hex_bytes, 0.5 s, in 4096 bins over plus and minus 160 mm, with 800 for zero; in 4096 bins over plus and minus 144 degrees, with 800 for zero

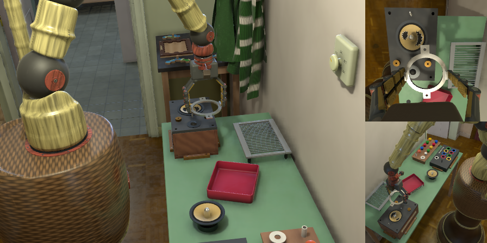R 28 772 1433, -1 100 1, 99 0 13, 115. Base. Camera 956, -4 50 86, 100 7 0

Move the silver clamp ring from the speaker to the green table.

261A2C80A7FF7FE7D228C800800800
